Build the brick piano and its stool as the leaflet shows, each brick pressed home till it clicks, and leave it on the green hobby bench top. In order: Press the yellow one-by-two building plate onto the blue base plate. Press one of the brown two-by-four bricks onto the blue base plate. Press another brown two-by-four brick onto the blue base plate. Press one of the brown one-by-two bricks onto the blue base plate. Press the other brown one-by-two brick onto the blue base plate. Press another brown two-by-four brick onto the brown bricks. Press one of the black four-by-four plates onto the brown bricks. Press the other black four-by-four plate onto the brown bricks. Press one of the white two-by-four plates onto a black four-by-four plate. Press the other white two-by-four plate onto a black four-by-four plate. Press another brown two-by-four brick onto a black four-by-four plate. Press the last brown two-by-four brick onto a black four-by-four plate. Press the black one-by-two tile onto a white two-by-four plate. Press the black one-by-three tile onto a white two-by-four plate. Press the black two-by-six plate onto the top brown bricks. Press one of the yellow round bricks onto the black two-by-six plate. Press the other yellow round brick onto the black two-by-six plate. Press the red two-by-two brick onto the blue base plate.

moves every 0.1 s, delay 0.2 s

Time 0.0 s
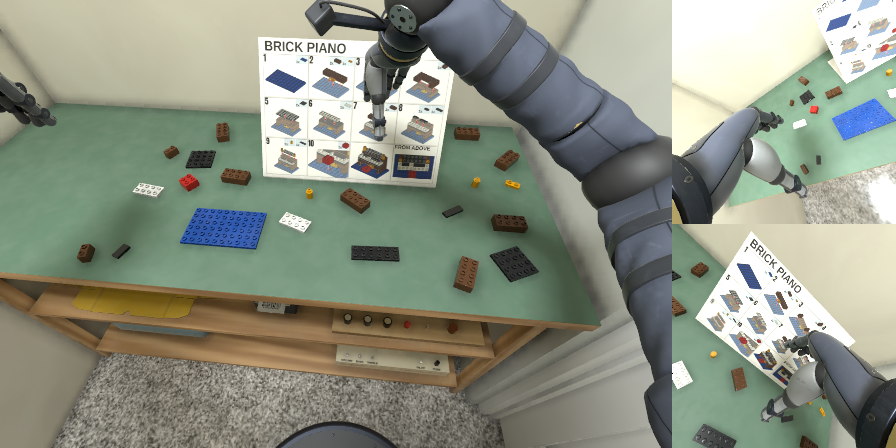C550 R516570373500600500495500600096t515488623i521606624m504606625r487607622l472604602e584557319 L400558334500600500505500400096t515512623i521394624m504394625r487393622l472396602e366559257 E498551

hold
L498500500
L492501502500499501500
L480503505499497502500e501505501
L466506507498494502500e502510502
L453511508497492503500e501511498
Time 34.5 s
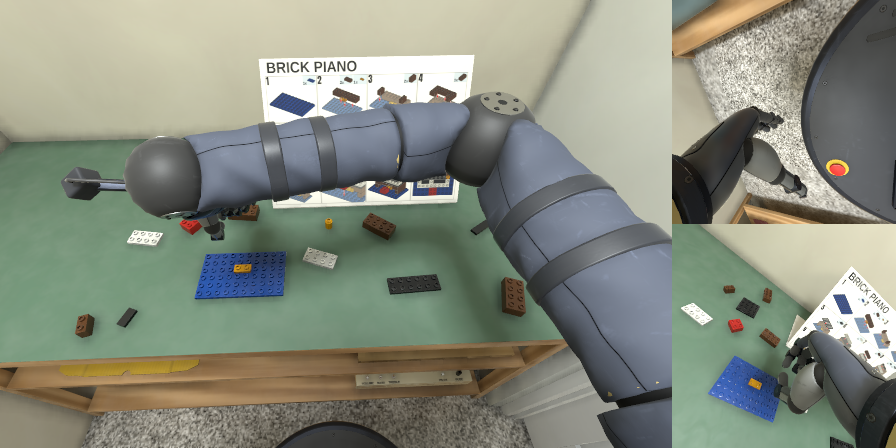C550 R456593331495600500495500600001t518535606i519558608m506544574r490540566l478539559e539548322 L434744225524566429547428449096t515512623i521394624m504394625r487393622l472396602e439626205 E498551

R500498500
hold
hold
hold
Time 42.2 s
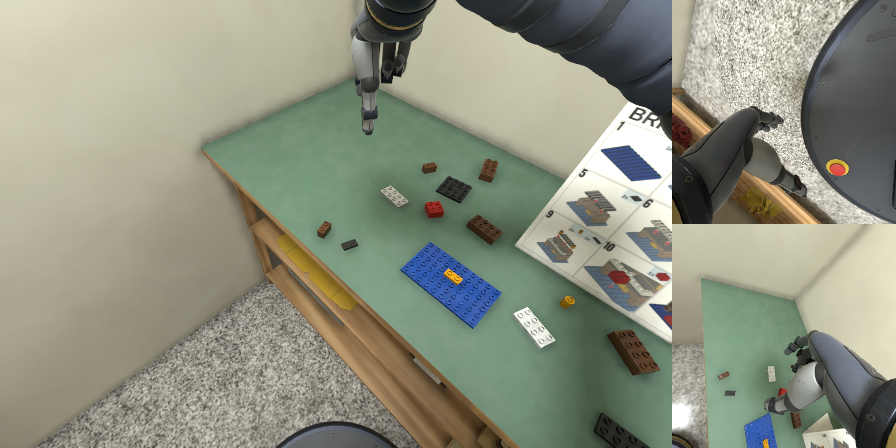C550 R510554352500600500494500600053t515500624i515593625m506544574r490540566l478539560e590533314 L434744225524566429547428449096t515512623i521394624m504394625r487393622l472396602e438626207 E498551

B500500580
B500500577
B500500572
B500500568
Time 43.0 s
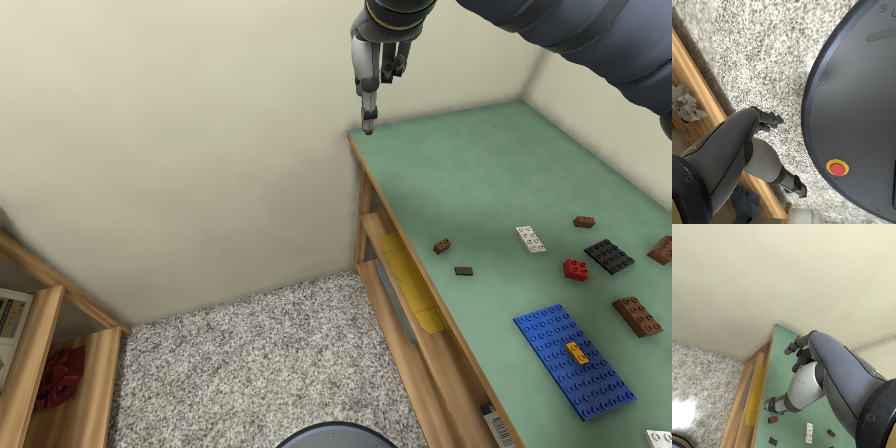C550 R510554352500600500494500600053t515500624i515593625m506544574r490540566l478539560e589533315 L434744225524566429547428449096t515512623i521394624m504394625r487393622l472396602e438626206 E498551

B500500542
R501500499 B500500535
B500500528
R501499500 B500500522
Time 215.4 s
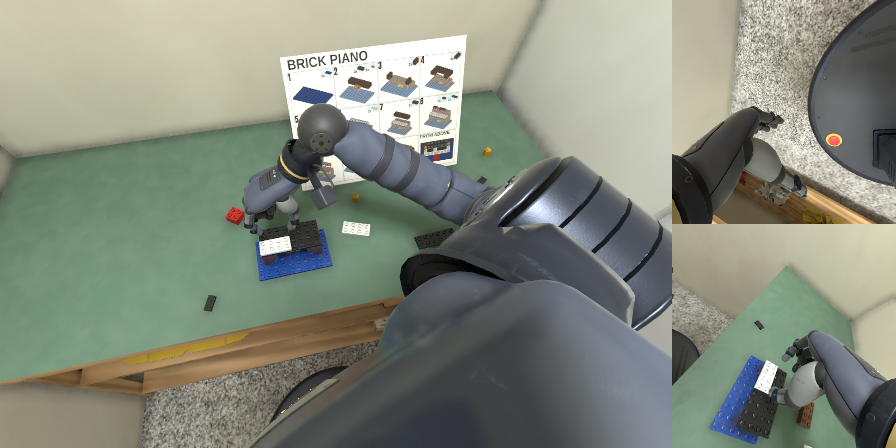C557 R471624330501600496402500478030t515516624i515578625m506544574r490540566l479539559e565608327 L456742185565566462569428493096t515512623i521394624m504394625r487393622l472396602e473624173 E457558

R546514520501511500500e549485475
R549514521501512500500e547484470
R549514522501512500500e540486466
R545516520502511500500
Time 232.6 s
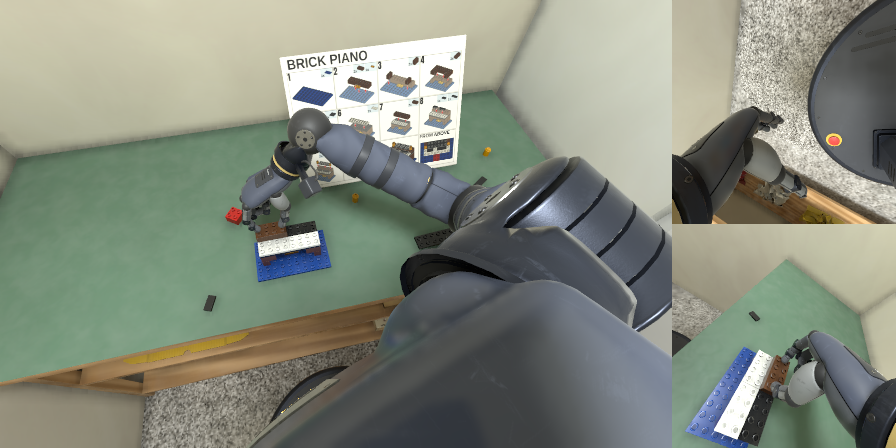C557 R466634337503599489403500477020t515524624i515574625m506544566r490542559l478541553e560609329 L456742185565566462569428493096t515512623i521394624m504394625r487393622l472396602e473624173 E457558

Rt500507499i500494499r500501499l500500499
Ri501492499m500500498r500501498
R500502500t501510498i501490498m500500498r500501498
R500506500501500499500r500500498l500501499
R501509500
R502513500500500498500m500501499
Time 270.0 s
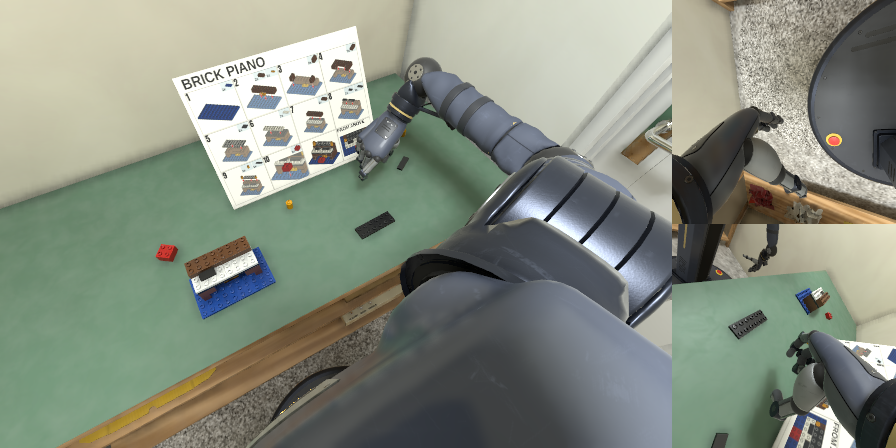C557 R525640383487599510435499424037t515511613i515583614m506543574r490540566l479539559e584590332 L456742185565566462569428493096t515512623i521394624m504394625r487393622l472396602e473624173 E457558

R534505530502490502500
R529509525502491501500
R520513517502493501500
R511516511502495501500
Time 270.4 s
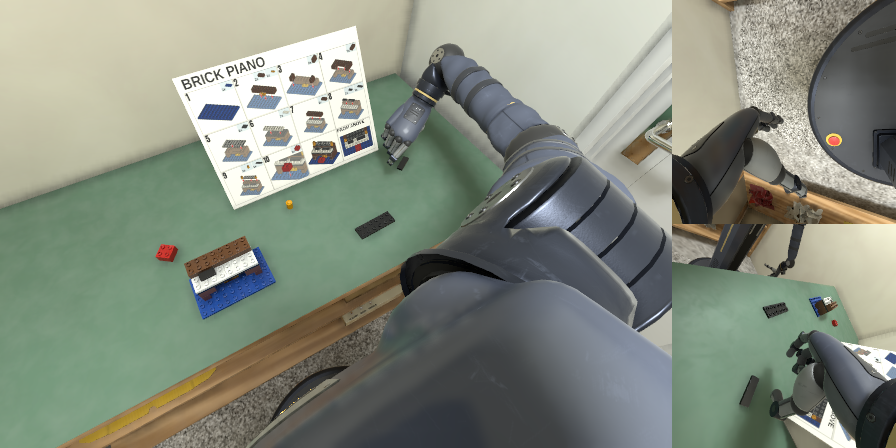C557 R538642395482598510446499416037t515511613i515583614m506543574r490540566l479539559e578586339 L456742185565566462569428493096t515512623i521394624m504394625r487393622l472396602e473624173 E457558

R505514505501497500500
R502510502
R500505500
hold
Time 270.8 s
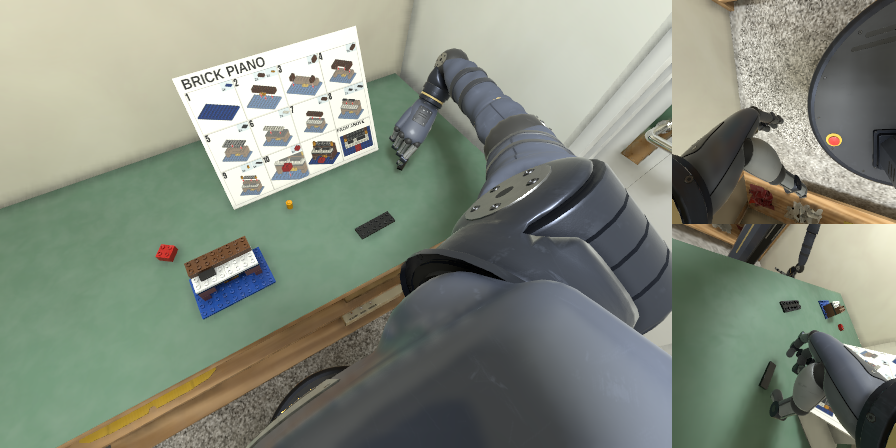C557 R544648400479597510453499412037t515511613i515583614m506543574r490540566l479539559e571585344 L456742185565566462569428493096t515512623i521394624m504394625r487393622l472396602e473624173 E457558

hold
hold
hold
R501506501
R502512502
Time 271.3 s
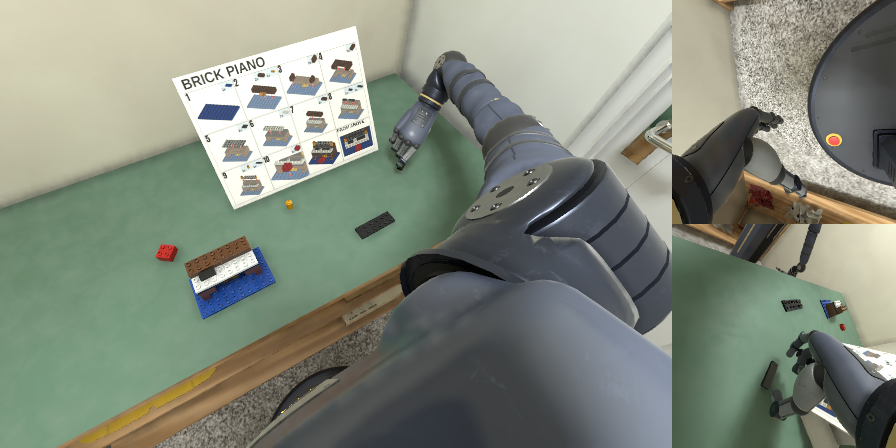C557 R544649400480597511453500412037t515511613i515583614m506543574r490540566l479539559e570586344 L456742185565566462569428493096t515512623i521394624m504394625r487393622l472396602e473624173 E457558

R501516501500500499500
R500517500
R500514500
R500507500t500504496i500495494
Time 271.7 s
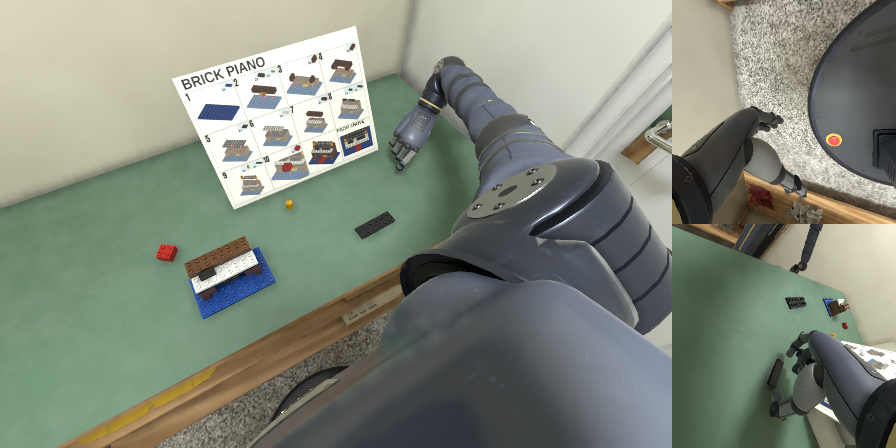C557 R545653401480597510453500412037t515511613i515583614m506543574r490540566l479539559e567586345 L456742185565566462569428493096t515512623i521394624m504394625r487393622l472396602e473624173 E457558

R500505500t501505494i501494494
Rt501505495i501495496
R500502501t501504498i501496499
R500501500t501505499i501495500
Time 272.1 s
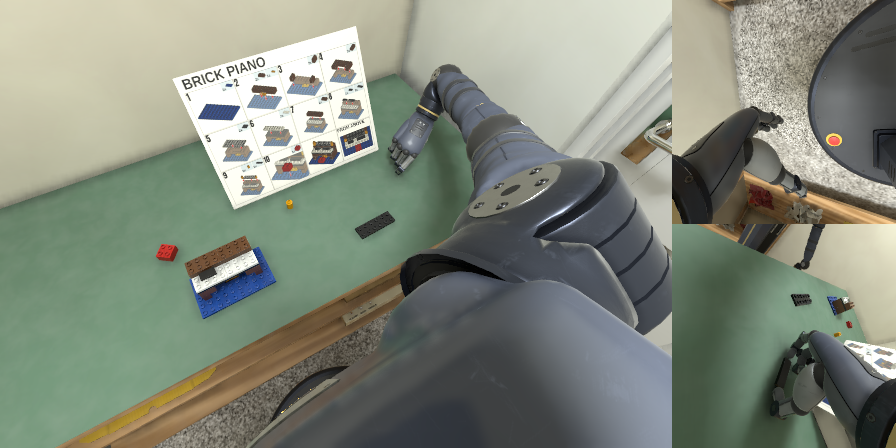C557 R545657401481598511453500412031t515515609i516578608m506543574r490540566l479539559e564587346 L456742185565566462569428493096t515512623i521394624m504394625r487393622l472396602e473624174 E457558

Ri500500501
Rt500502500i500499500m500500499r500500499
Rt500503500i500497499m500500497r500500497l500500498
hold
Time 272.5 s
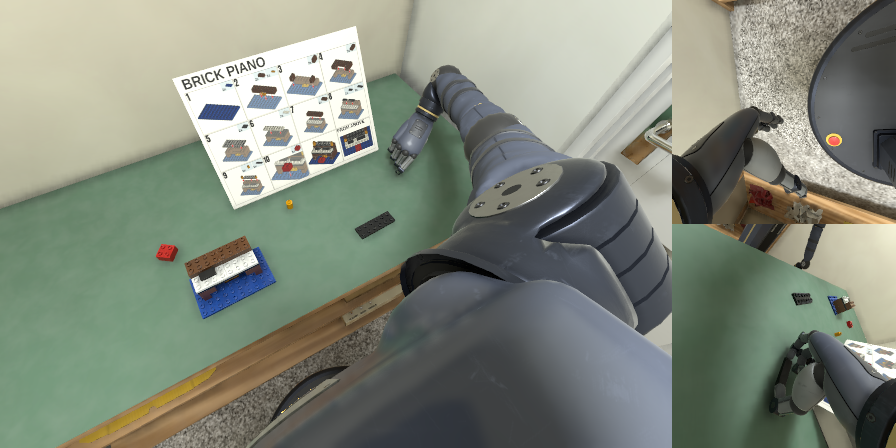C557 R545658401481598511453500412027t516518607i516576608m506543574r490540566l479539559e564587347 L456742185565566462569428493096t515512623i521394624m504394625r487393622l472396602e473624174 E457558

R500500500t500504499i500495499m500500497r500500497l500500497
R500495500500501500500m500500497r500500497
R500489500m500500497l500501498
R499477499500502499500m500500497r500501498
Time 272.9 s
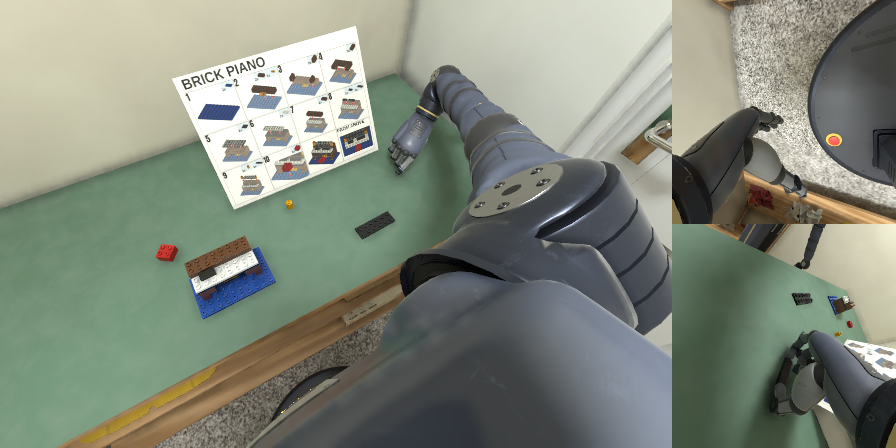C557 R545658401481598511453500412026t516518607i516576607m506544571r490540563l479539557e564587346 L456742185565566462569428493096t515512623i521394624m504394625r487393622l472396602e473624173 E457558

R496465497499504498500t501505499i501494499m500500497r500501498l500501498
R491458492499505498500t500506499r500501498
R484458486498505498500t500507498i501493498m500501498r500501498l500501498
R476469479498505498500
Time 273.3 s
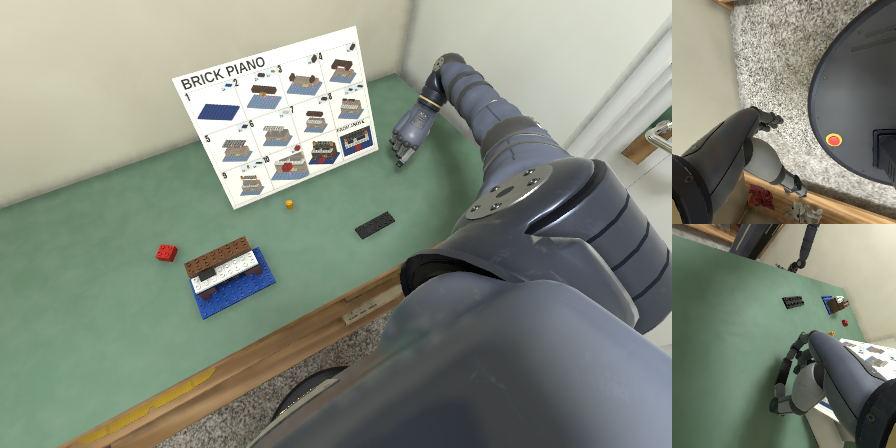C557 R544648400483598511449501414026t516518607i516576608m506544567r490541560l478540555e571586343 L456742185565566462569428493096t515512623i521394624m504394625r487393622l472396602e473624173 E457558

R468482473498505498500m500501498r500501498l500501498e518501487
R461493468498506498500
R458498465498506499500
R456500464497506499500m500500498r499501498
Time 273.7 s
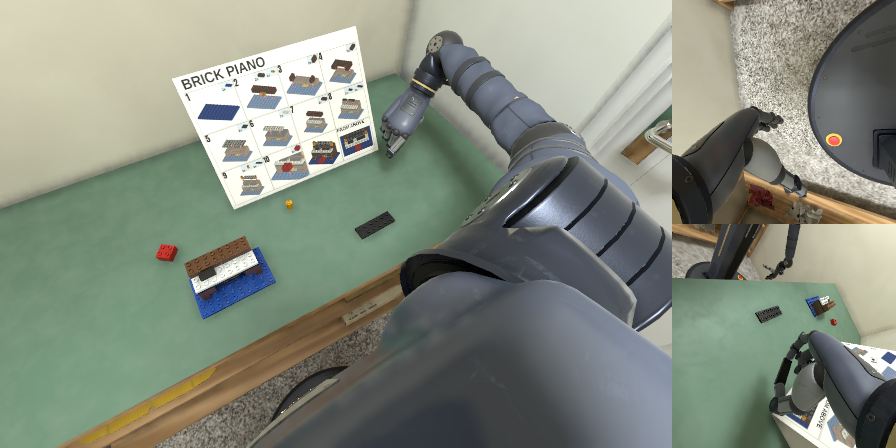C557 R535635392488599510443501418026t516519607i516576608m506545565r490542558l478542552e581585338 L456742185565566462569428493096t515512623i521394624m504394625r487393622l472396602e473624173 E457558

R456500464497506498500
R456500464497506498500
R457499464498506498500
R456499464498507499500
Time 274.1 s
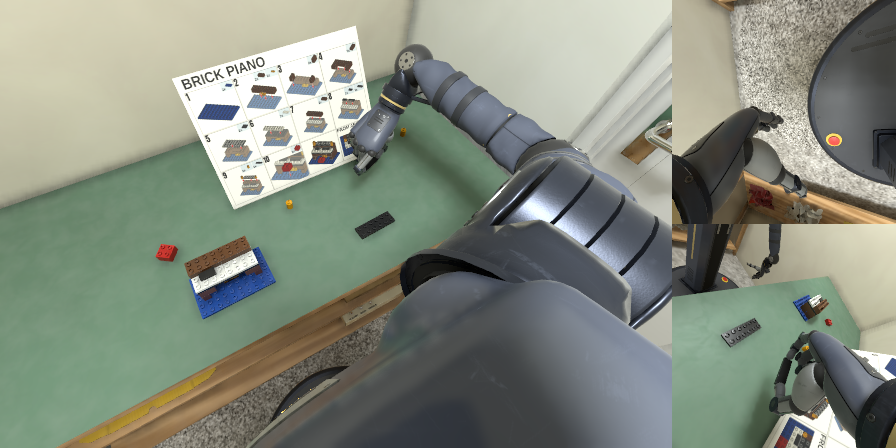C557 R517634377492599508436501423026t516519607i516576608m506545563r490543556l478542551e582590334 L456742185565566462569428493096t515512623i521394624m504394625r487393622l472396602e473624173 E457558

R456499464497507499500
R457499464497506498500
R457499465497506498500
R456499465498506499500
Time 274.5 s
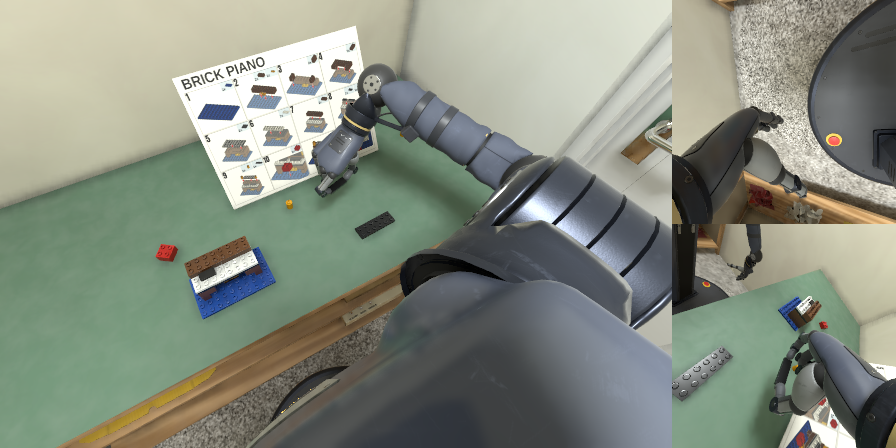C557 R498634361496600505429501430026t516519607i516576608m506545562r490543556l478542551e577596332 L456742185565566462569428493096t515512623i521394624m504394625r487393622l472396602e473624173 E457558

R457500464498506499500
R457499464497506499500
R457499464497506499500
R457499464497506498500
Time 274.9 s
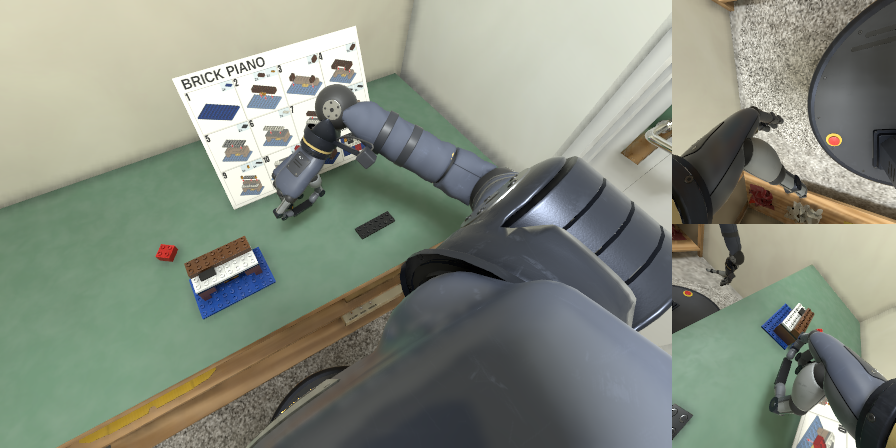C557 R480634345499600502423501436026t516519607i516576608m506545562r490543556l478542551e567603332 L456742185565566462569428493096t515512623i521394624m504394625r487393622l472396602e473624173 E457558

R458499465497506498500e462517492
R461501468498506499500
R466504471498505499500
R475510479498504500500
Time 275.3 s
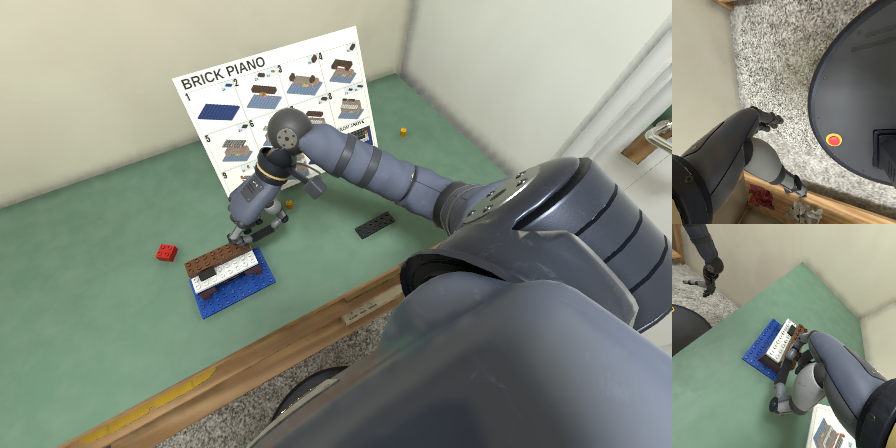C557 R462633329503600497418501443026t516519607i516576608m506545562r490543556l478542551e551610330 L456742185565566462569428493096t515512623i521394624m504394625r487393622l472396602e473624173 E457558

R484515487499503500500
R493514494
R499510498
R501506500
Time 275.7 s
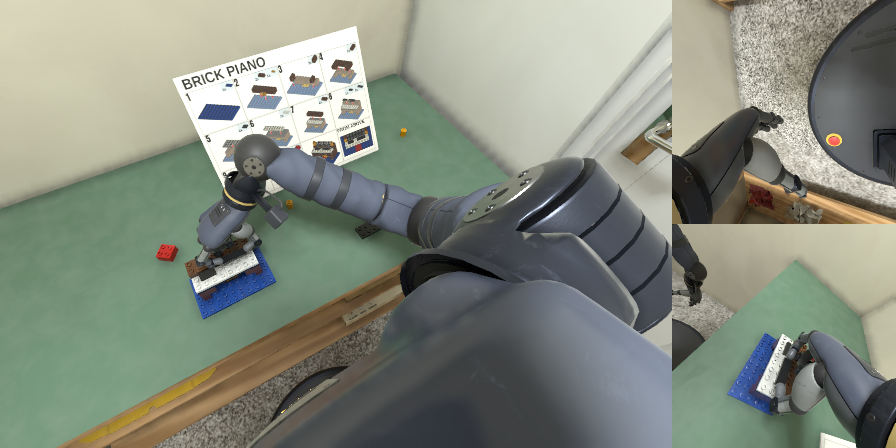C557 R451637320504600495414500448026t516519607i516576608m506545562r490543556l478542551e542615326 L456742185565566462569428493096t515512623i521394624m504394625r487393622l472396602e473624173 E457558

hold
R500500500
hold
R500500500
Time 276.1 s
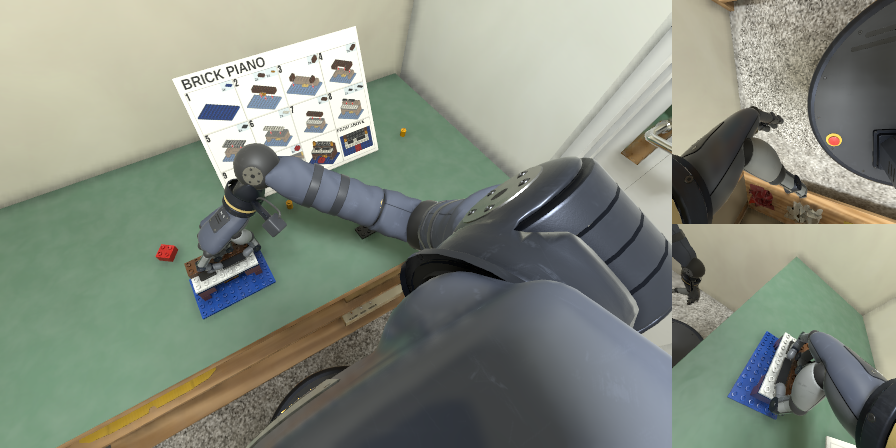C557 R450640319503600495414500449026t516519607i516576608m506545562r490543556l478542551e542615325 L456742185565566462569428493096t515512623i521394624m504394625r487393622l472396602e473624173 E457558

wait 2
R499502502498499501500
R498503503496498502500
R498503502
R499503501499499500500
R500503501
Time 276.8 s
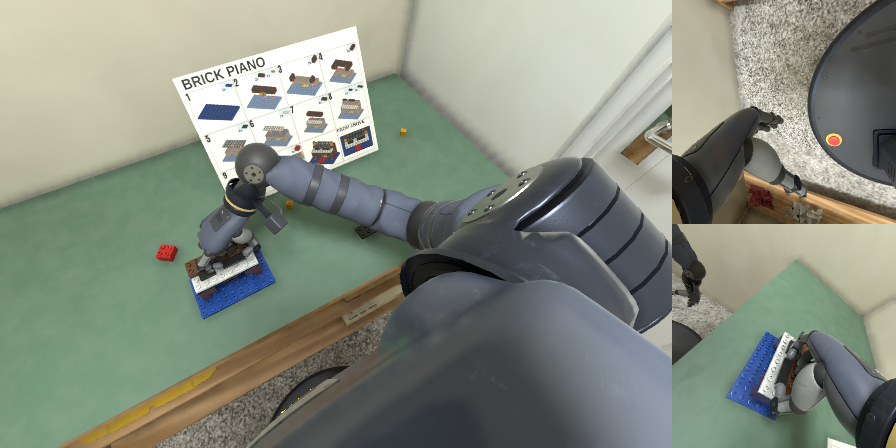C557 R450641320503600493415499448026t516519607i516576608m506545562r490543556l478542551e542615325 L456742185565566462569428493096t515512623i521394624m504394625r487393622l472396602e473624173 E457558

R500504500
hold
hold
hold
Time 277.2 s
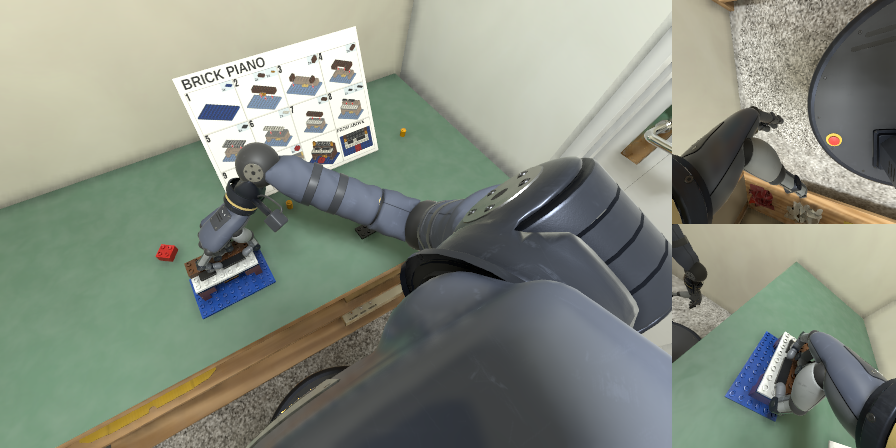C557 R449642320502600491415497447026t517519606i516576608m506545562r490543556l478542551e541615325 L456742185565566462569428493096t515512623i521394624m504394625r487393622l472396602e473624174 E457558

R501503501
hold
R502503501
hold
hold
R501504501
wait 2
R501503501
R502503501t499506499i502491497
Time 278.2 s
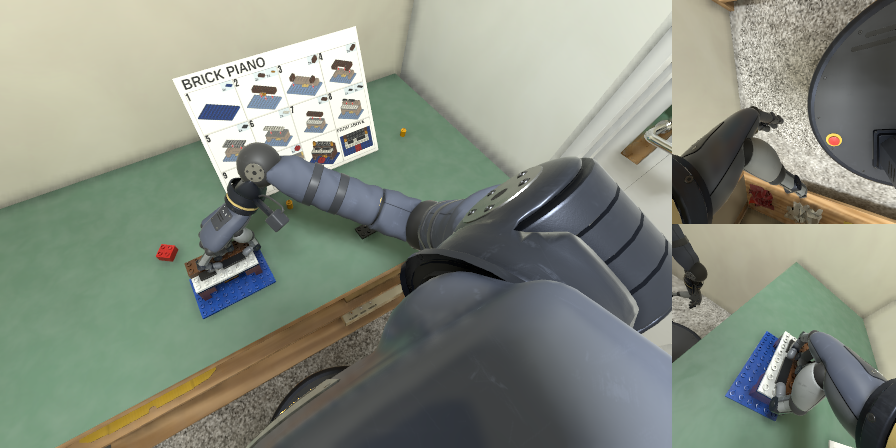C557 R449642320502600491415497447026t517520606i516577608m506545562r490543556l478542551e542615325 L456742185565566462569428493096t515512623i521394624m504394625r487393622l472396602e473624174 E457558

hold
R502503501
hold
R501503501
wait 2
R500502500t499503500i500495499
R499500499t500501500i500499500
Rt499499500i500502500
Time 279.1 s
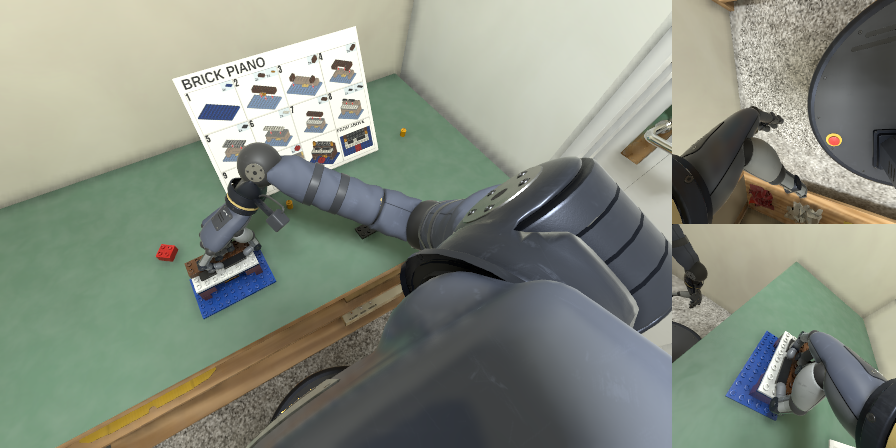C557 R450642320502600491415497447026t516519606i517577607m506545562r490543556l478542551e542615325 L456742185565566462569428493096t515512623i521394624m504394625r487393622l472396602e473624174 E457558

Rt500497501i500503502
R500499500i500503503
R500497500t500498501i500501501
R500496500t500498501m500499502r500499502l500499501
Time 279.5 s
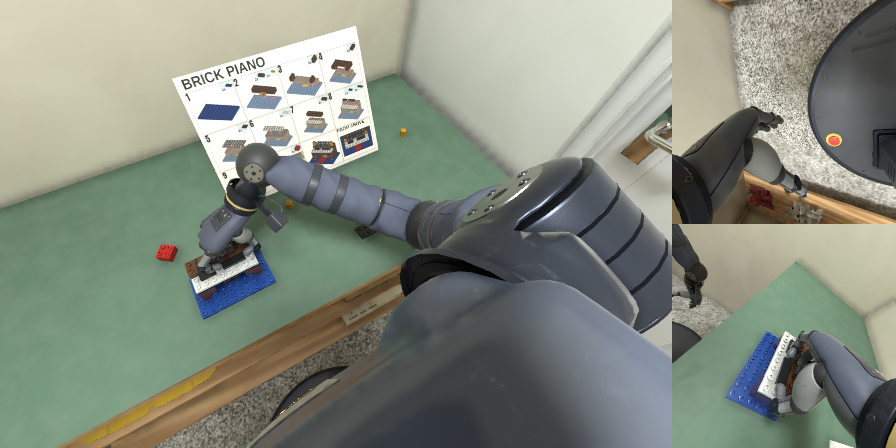C557 R450642320502600491415497447030t516517607i517579609m506545562r490543556l478542551e542615325 L456742185565566462569428493096t515512623i521394624m504394625r487393622l472396602e473624173 E457558

R500496500t501506499i500496498m500499512r501497510l501497508
R500497501502502499500t501504499i500493498
R500499501504503499500t500503499i499496499l501499506
Rt500503500i500495500
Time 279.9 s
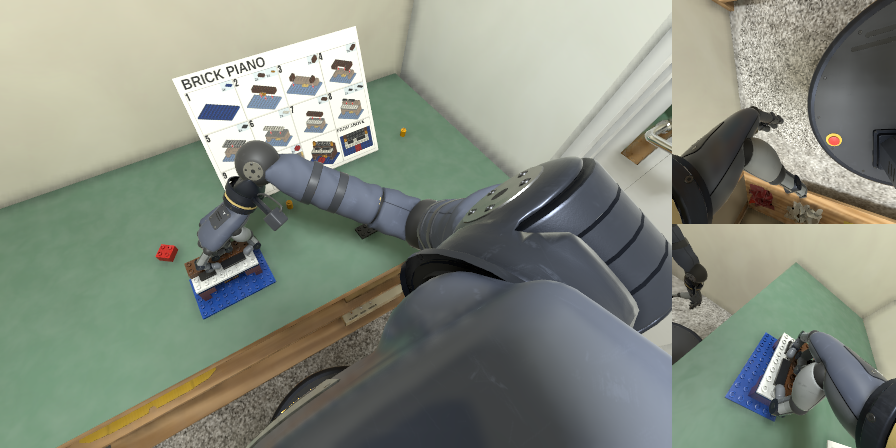C557 R449640320502600492415498447026t517519607i517577608m506543570r490540562l479539556e541615325 L456742185565566462569428493096t515512623i521394624m504394625r487393622l472396602e473624173 E457558

Ri500496500
R500500500
Rt500502500i500497500
Rt500503500
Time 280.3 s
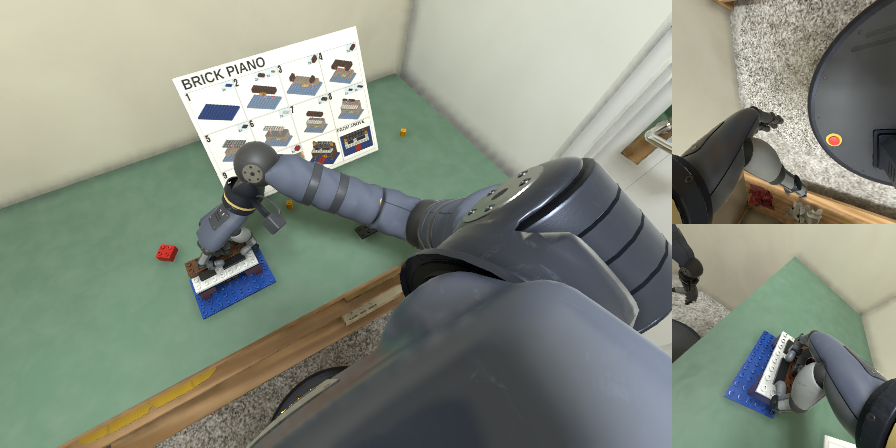C557 R449640320503600495414500449020t517522607i517571608m506544574r491540566l479539560e542615325 L456742185565566462569428493096t515512623i521394624m504394625r487393622l472396602e473624173 E457558

Rt500500499i500498499
Rt500501500i500499500
Ri500498500
Rt501503499i501496499m500500498r500501498l500500498
Rt501501500i500501500m500499500r499500500l500499500
Rm500500501l500500501
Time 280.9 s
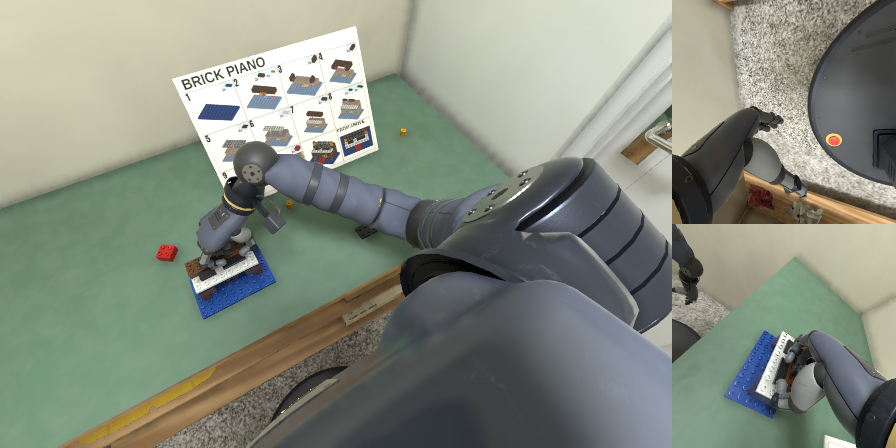C557 R449640320503600495414500449015t517525607i517567608m506544574r491540566l479539560e541615325 L456742185565566462569428493096t515512623i521394624m504394625r487393622l472396602e473624173 E457558

Rm500500501r500500501l500500501
R500499500t499492501i499508500
R500498500t498487504i498513504
R500498500499499500500
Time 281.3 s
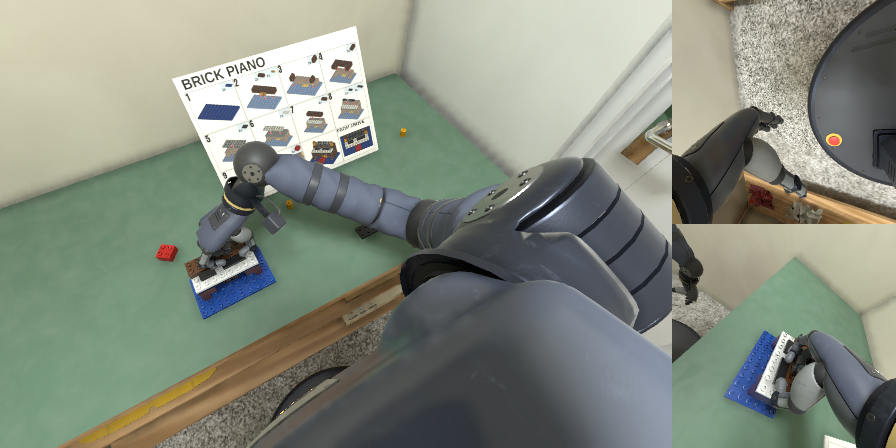C557 R449640320503600495414500449016t517526607i517569608m506544574r490540566l479539560e541615325 L456742185565566462569428493096t515512623i521394624m504394625r487393622l472396602e473624173 E457558

R500499499498497501500
R500499499498496502500
hold
R500501500
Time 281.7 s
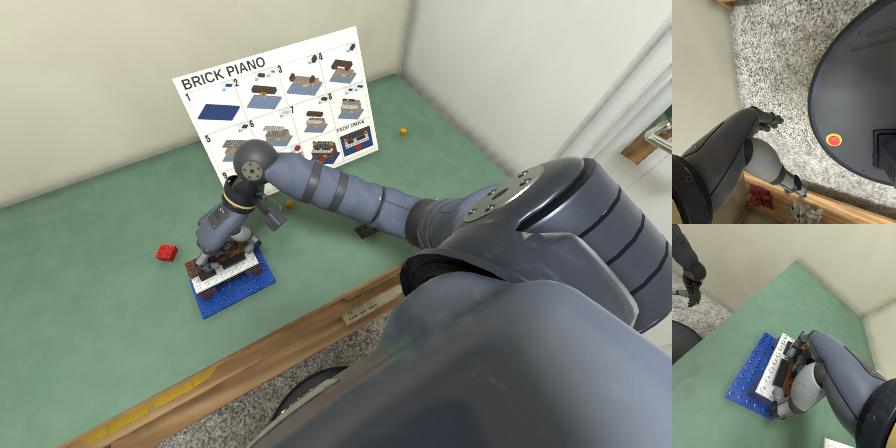C557 R449640320502600493415498447034t516513610i515581611m506544574r490540566l479539560e541615326 L456742185565566462569428493096t515512623i521394624m504394625r487393622l472396602e473624173 E457558

R500503500
R501505500
R501505500
R500504500
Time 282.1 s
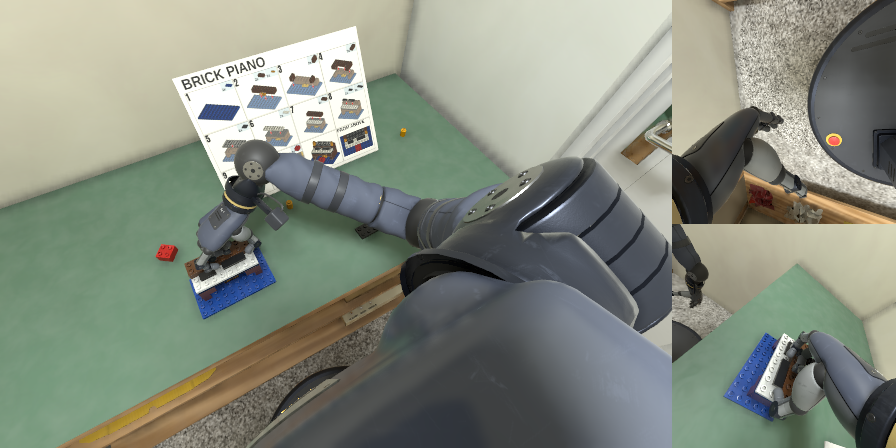C557 R449640320501600492416497446035t516513610i515581611m506544574r490540566l479539560e541615326 L456742185565566462569428493096t515512623i521394624m504394625r487393622l472396602e473624173 E457558

hold
Rt499500500
Rt500504496i501496496
Rt500505496i501495496
Ri501495497
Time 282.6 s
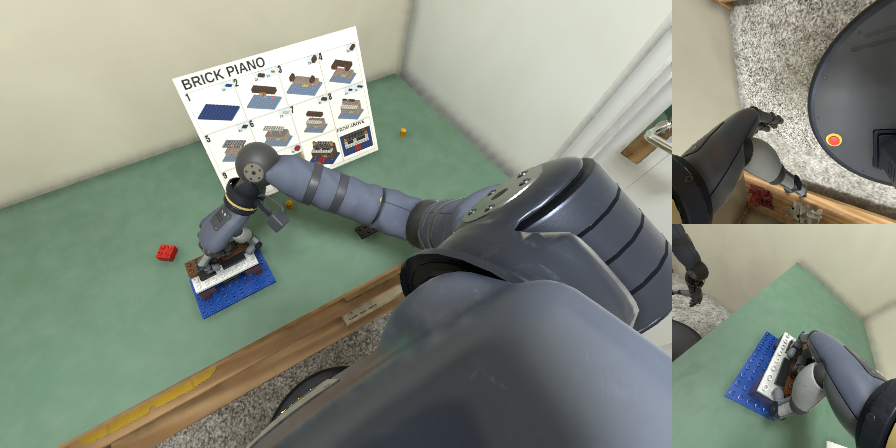C557 R449641320502600493416497446034t516513610i515581611m506544574r490540566l479539560e542615325 L456742185565566462569428493096t515512623i521394624m504394625r487393622l472396602e473624173 E457558

Rt500505499i500496499
Rt501505500i501495500
Rt501500500i500499500
Rt500502499i500497499m500500499r500500499l500500499
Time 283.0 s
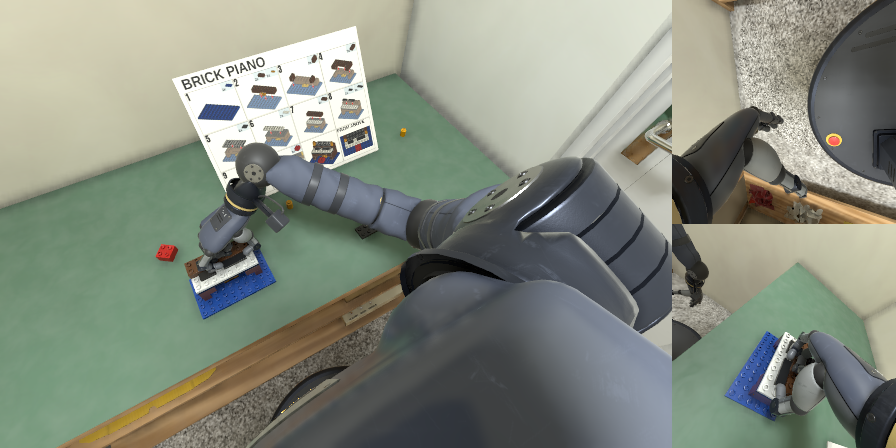C557 R449642320501600493416497446026t516518606i516575608m506544574r490540566l479539560e542615325 L456742185565566462569428493096t515512623i521394624m504394625r487393622l472396602e473624173 E457558

Rt500505499i500494498m500500497r500500497l501500497
Rt500507499i501493498
R500501500m500500497r500500497l501501497
Rt500508498i501492498m500500497r500500497l501500497
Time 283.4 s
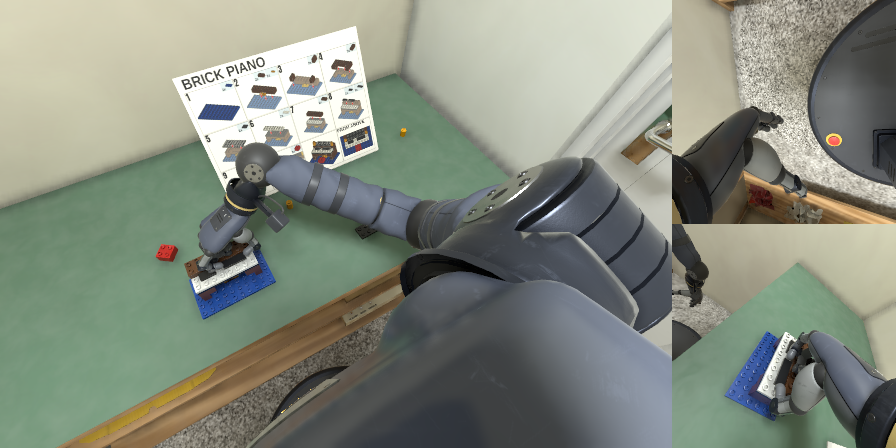C557 R449642320501600492416497446026t516518607i516575608m506544572r490540564l479539558e542615325 L456742185565566462569428493096t515512623i521394624m504394625r487393622l472396602e473624173 E457558

Rm500500497r500500497l500500498
Rm500500497r500500497l500500498
R500502500
Rm500500497r500501497l500501498
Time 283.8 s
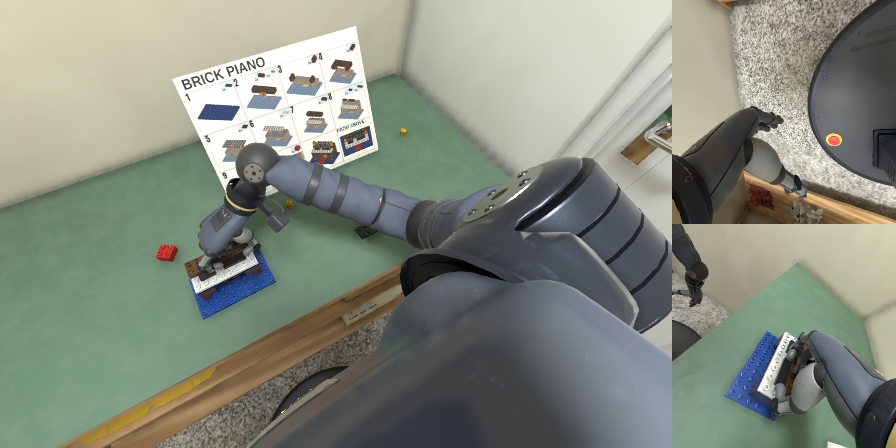C557 R449642320501600492416497446026t516518607i516575608m506544569r491540560l479539555e542615325 L456742185565566462569428493096t515512623i521394624m504394625r487393622l472396602e473624173 E457558

R500501500500500499500
R500502500t500507498m500500497l500501498
R499503500500499500500r499501499
hold
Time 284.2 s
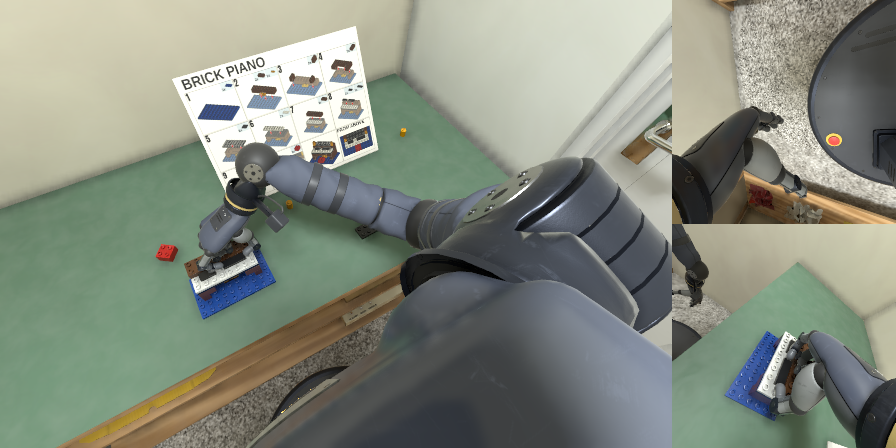C557 R449642320502600493416498446026t516518607i516575608m506544565r491541557l479540552e542615325 L456742185565566462569428493096t515512623i521394624m504394625r487393622l472396602e473624173 E457558

R499502500500499500500m500501499r499501499l500501499
R499503500
hold
Rt499507498r500501499
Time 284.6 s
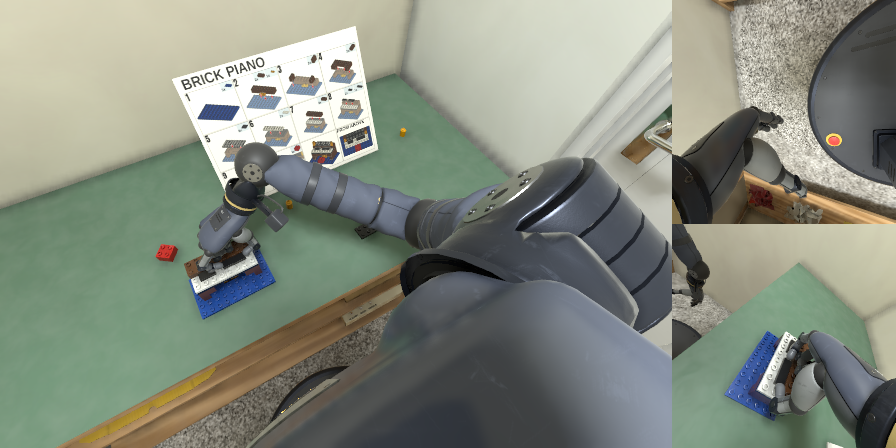C557 R449642320502600493417497445026t517518607i516575608m506544564r490542557l478541551e541615326 L456742185565566462569428493096t515512623i521394624m504394625r487393622l472396602e473624173 E457558

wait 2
R500501499t499504499i500496499
R500500500500500500500t500499500i500499500
R500500500i500502500
R500499500t500497501i500503500
R500498500t499496503i499504502
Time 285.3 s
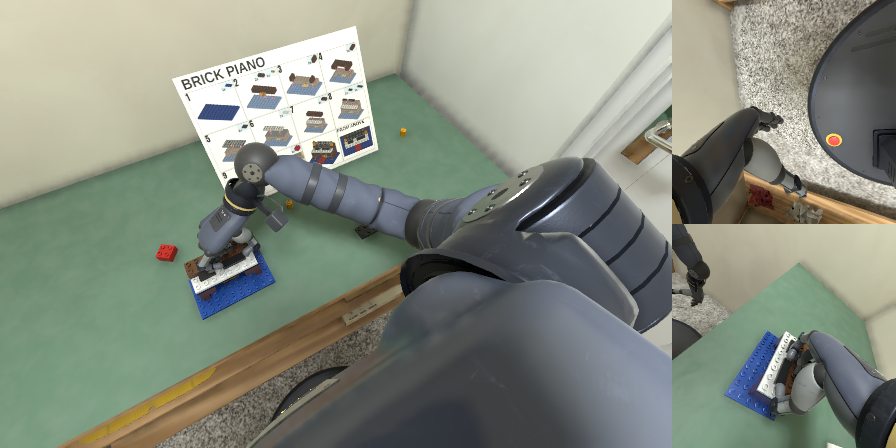C557 R449642320502600493417497445027t517518607i516575608m506545563r490542556l478542551e541615325 L456742185565566462569428493096t515512623i521394624m504394625r487393622l472396602e473624173 E457558

R500497500t499497502i499503502m500500501r500499501l500500501
R500497500m500499505r500499502l500499504
R500497500501501500500t500503498i501496498m500499511r500498510l501497509
R501497500502503499500t501509498i501493499
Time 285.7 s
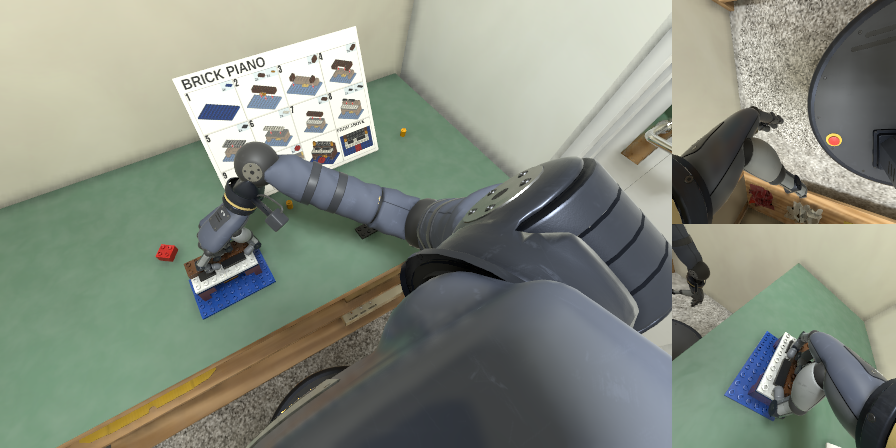C557 R449641320502600493417497445033t516514609i515579610m506545563r490542556l478542551e541615326 L456742185565566462569428493096t515512623i521394624m504394625r487393622l472396602e473624173 E457558

R501499500503505499500t499503500i500498500m500500505l501499504
Rt500500499i501497499l500500501
R500500500t500503499i501495499r500500501
Rt501501499
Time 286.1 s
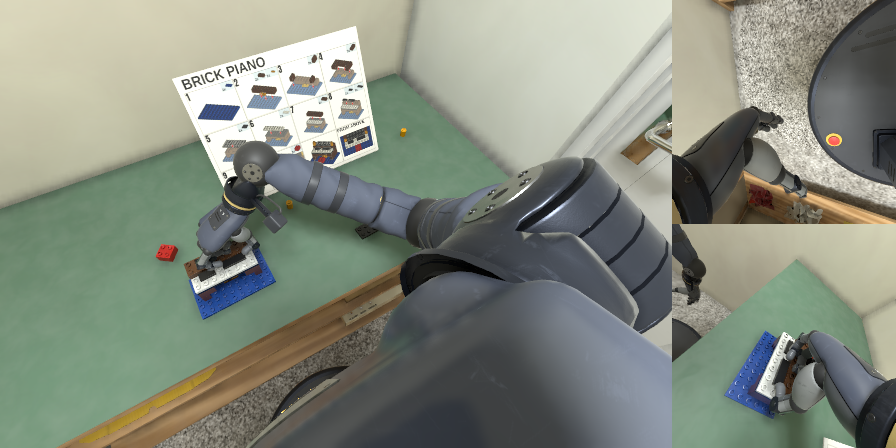C557 R449640320502600495414500448024t516520608i516574609m506544574r490540565l479539559e542615326 L456742185565566462569428493096t515512623i521394624m504394625r487393622l472396602e473624173 E457558

Rt500504500i500496500
Rt500503500
hold
Rt500500499i500499499
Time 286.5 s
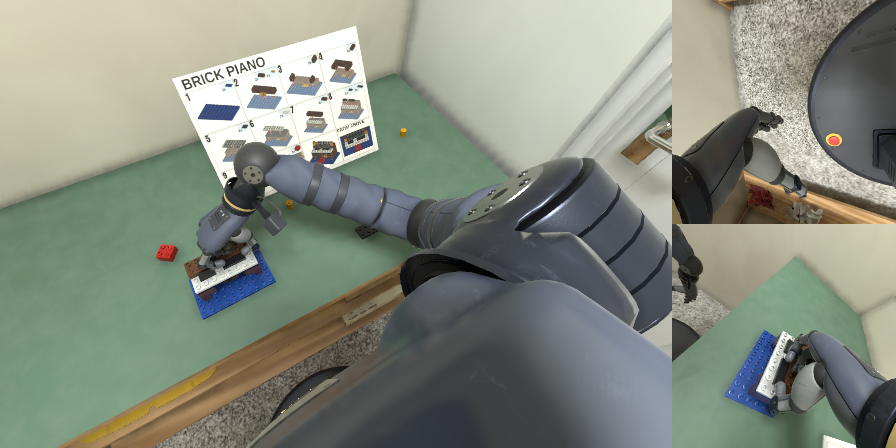C557 R449640320502600496414500449020t517521607i517570608m506543574r490540566l478539560e542615326 L456742185565566462569428493096t515512623i521394624m504394625r487393622l472396602e473624173 E457558

Rt501501499i501496499m500500499r500500499l501500499
Rt501502500i500499500m500500501r500501500l501500500
Rt500501500i500499500m500500501r500501500
Rt500501500i500502500r500500501
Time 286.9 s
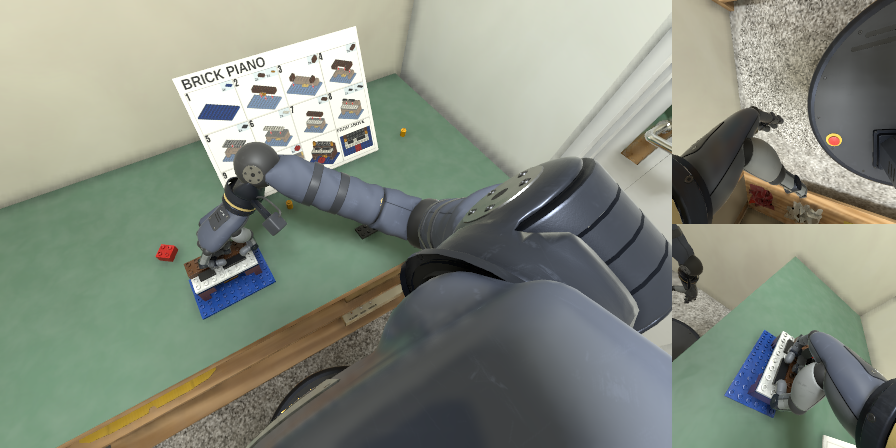C557 R449640320502600496414500449016t517524606i518566607m506543573r490540566l479539559e542615326 L456742185565566462569428493096t515512623i521394624m504394625r487393622l472396602e473624173 E457558

Rt500501500i500501500
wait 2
R500501500500500499500
R499503500
R499503500499500499500
R500503500
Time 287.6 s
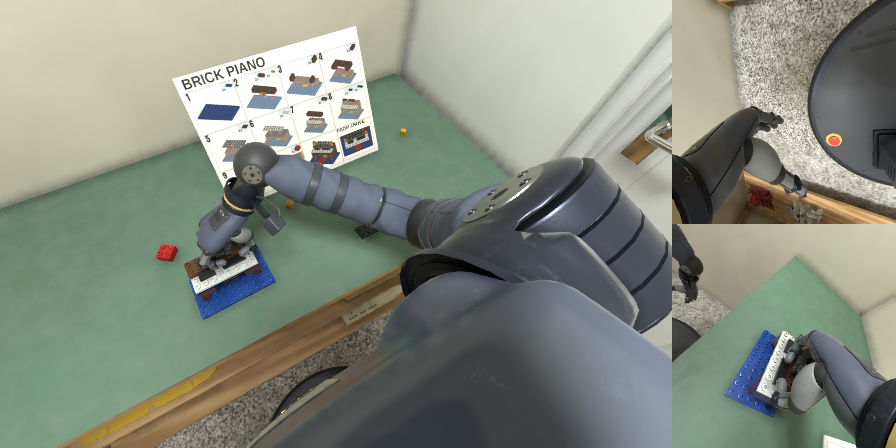C557 R449640320503600496414500449015t517526606i517568607m506543574r490540566l479539560e542615326 L456742185565566462569428493096t515512623i521394624m504394625r487393622l472396602e473624173 E457558

R501504500
R501506500
R501508500
R502510501
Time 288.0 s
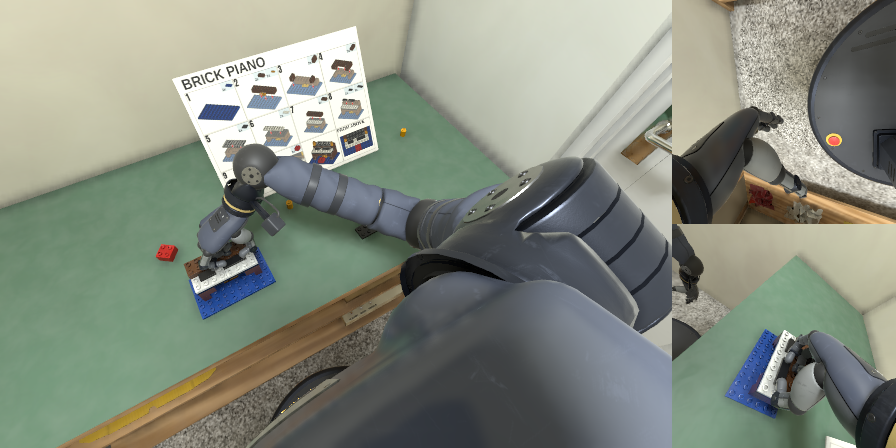C557 R449642320503600495414500449015t517526606i517568607m506543574r490540566l479539560e541615325 L456742185565566462569428493096t515512623i521394624m504394625r487393622l472396602e473624173 E457558

Ri499501502
hold
Rt500499502
hold
Rt500496502i499504502
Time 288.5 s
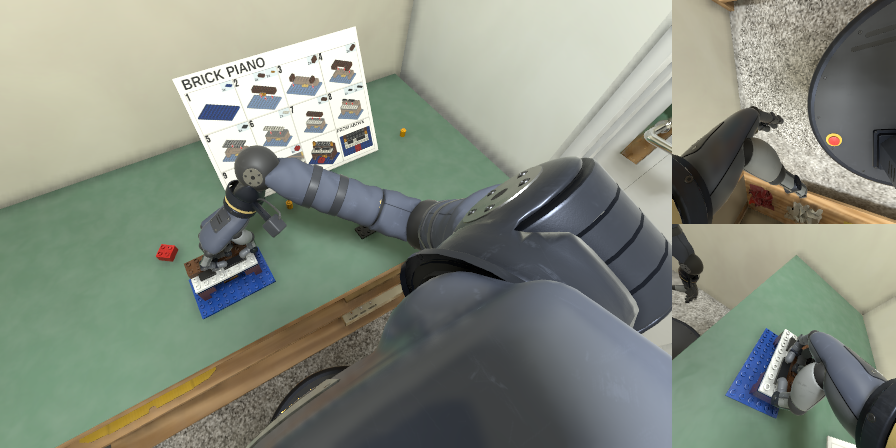C557 R449643321503600495414500449014t517526605i517568606m506543574r490540566l479539560e542615326 L456742185565566462569428493096t515512623i521394624m504394625r487393622l472396602e473624174 E457558

R500504500t500495502
R499501500t500494502i499505503
R499500499i499505503
Ri499505502
hold
R500501500
